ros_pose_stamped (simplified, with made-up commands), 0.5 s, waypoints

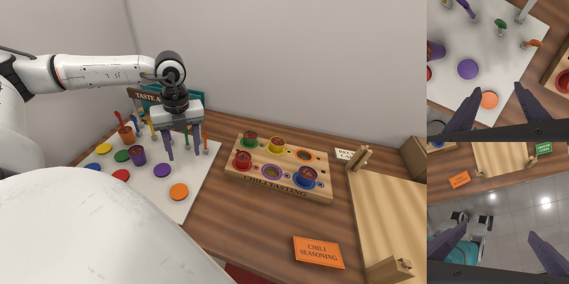R 300 -250 386, 0 0 -100, 0 -100 0, 128. L 364 392 116, 1 0 -100, 85 -52 1, 68. Base. Head 43 42. Camera 131 56 526, 54 50 -67, 68 -74 0
right_pose: {position: {x: 0.2995, y: -0.2503, z: 0.3862}, orientation: {x: -1.000, y: 0.000, z: 0.001, w: 0.001}}
right_gripper: {position: 0.1280}
left_pose: {position: {x: 0.3639, y: 0.3924, z: 0.1161}, orientation: {x: 0.873, y: 0.487, z: 0.003, w: 0.003}}
left_gripper: {position: 0.0681}
base: {forward: 0.0000, left: 0.0000, turn_left: 0.000}
head: {pan: 0.743, tilt: 0.740}

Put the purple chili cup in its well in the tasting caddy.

right_pose: {position: {x: 0.2994, y: -0.2504, z: 0.3862}, orientation: {x: -1.000, y: 0.000, z: 0.000, w: 0.000}}
left_pose: {position: {x: 0.2861, y: 0.5546, z: 0.1148}, orientation: {x: 0.825, y: 0.565, z: -0.002, w: 0.000}}
